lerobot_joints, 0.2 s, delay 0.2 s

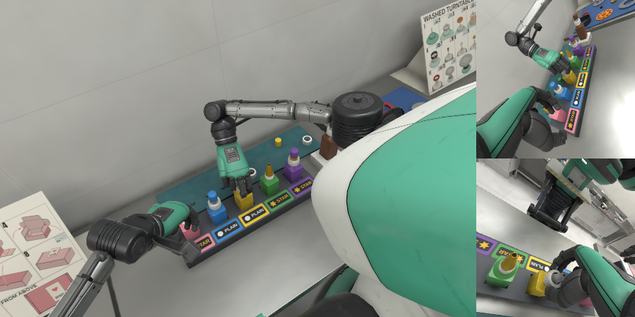R joints 85 2 -92 42 115 -103 -125, 481 -4 128, -1 1 -100, -97 23 1, 31, tips 15 24 124, 24 69 125, 6 70 125, -10 40 66, -21 39 60. L joints 103 88 -102 137 84 -50 5, 372 197 215, 0 0 -100, -70 71 0, 40, tips 14 -20 124, 24 -74 125, 6 -75 126, -10 -40 66, -21 -39 60. Torso joints 286. Base. Camera 45 194 776, 61 -27 -74, -50 -86 -10
{"right_j1.pos": 84.7, "right_j2.pos": 2.1, "right_j3.pos": -91.7, "right_j4.pos": 42.0, "right_j5.pos": 115.2, "right_j6.pos": -103.3, "right_j7.pos": -125.1, "right_grip.pos": 32, "right_thumb_x.pos": 15.3, "right_thumb_y.pos": 23.6, "right_thumb_z.pos": 124.3, "right_index_x.pos": 23.7, "right_index_y.pos": 69.3, "right_index_z.pos": 125.1, "right_middle_x.pos": 6.3, "right_middle_y.pos": 70.1, "right_middle_z.pos": 125.0, "right_ring_x.pos": -9.9, "right_ring_y.pos": 39.9, "right_ring_z.pos": 65.8, "right_little_x.pos": -21.4, "right_little_y.pos": 38.8, "right_little_z.pos": 59.6, "left_j1.pos": 103.0, "left_j2.pos": 87.9, "left_j3.pos": -101.9, "left_j4.pos": 137.5, "left_j5.pos": 84.3, "left_j6.pos": -50.5, "left_j7.pos": 5.3, "left_grip.pos": 41, "left_thumb_x.pos": 14.4, "left_thumb_y.pos": -19.7, "left_thumb_z.pos": 124.3, "left_index_x.pos": 23.9, "left_index_y.pos": -74.1, "left_index_z.pos": 125.2, "left_middle_x.pos": 5.8, "left_middle_y.pos": -74.8, "left_middle_z.pos": 125.8, "left_ring_x.pos": -9.7, "left_ring_y.pos": -40.3, "left_ring_z.pos": 66.2, "left_little_x.pos": -21.5, "left_little_y.pos": -38.8, "left_little_z.pos": 59.6, "t1.pos": 285.9, "forward.pos": 0.0, "left.pos": 0.0, "turn_left.pos": 0.0}

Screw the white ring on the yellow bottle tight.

{"right_j1.pos": 84.1, "right_j2.pos": 20.8, "right_j3.pos": -90.9, "right_j4.pos": 67.3, "right_j5.pos": 119.9, "right_j6.pos": -77.1, "right_j7.pos": -86.4, "right_grip.pos": 14, "right_thumb_x.pos": 16.5, "right_thumb_y.pos": 36.9, "right_thumb_z.pos": 120.9, "right_index_x.pos": 22.9, "right_index_y.pos": 63.6, "right_index_z.pos": 123.8, "right_middle_x.pos": 6.4, "right_middle_y.pos": 64.6, "right_middle_z.pos": 123.3, "right_ring_x.pos": -9.9, "right_ring_y.pos": 40.4, "right_ring_z.pos": 63.3, "right_little_x.pos": -20.9, "right_little_y.pos": 39.3, "right_little_z.pos": 57.1, "left_j1.pos": 103.2, "left_j2.pos": 88.0, "left_j3.pos": -101.7, "left_j4.pos": 137.6, "left_j5.pos": 84.5, "left_j6.pos": -50.7, "left_j7.pos": 5.4, "left_grip.pos": 41, "left_thumb_x.pos": 14.5, "left_thumb_y.pos": -19.7, "left_thumb_z.pos": 124.3, "left_index_x.pos": 23.9, "left_index_y.pos": -74.3, "left_index_z.pos": 125.1, "left_middle_x.pos": 5.8, "left_middle_y.pos": -75.0, "left_middle_z.pos": 125.7, "left_ring_x.pos": -9.8, "left_ring_y.pos": -40.4, "left_ring_z.pos": 66.3, "left_little_x.pos": -20.9, "left_little_y.pos": -38.9, "left_little_z.pos": 59.2, "t1.pos": 284.7, "forward.pos": -0.1, "left.pos": 0.1, "turn_left.pos": 0.0}
